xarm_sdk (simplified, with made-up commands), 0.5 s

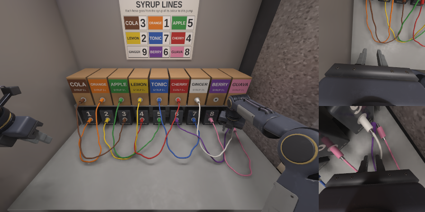R 577 -383 46, 26 -18 -95, -58 -82 0, 22. L 342 387 217, 43 0 -90, 0 -100 0, 30. Base. Head 0 31. Camera 62 0 515, 86 0 -52, 0 -100 0
right.set_servo_cartesian([577.1, -382.8, 45.7, -179.7, -18.2, -35.2])
right.set_gripper_position(166)
left.set_servo_cartesian([341.8, 386.6, 217.5, 179.9, -25.3, 0.0])
left.set_gripper_position(232)
base.move(0.0, 0.0, 0.0)
head.move(0.0, 31.0)

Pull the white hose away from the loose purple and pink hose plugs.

right.set_servo_cartesian([580.5, -387.3, 15.6, -179.7, -18.2, -35.1])
left.set_servo_cartesian([342.0, 386.7, 217.4, 179.9, -25.3, 0.0])
head.move(0.0, 31.2)
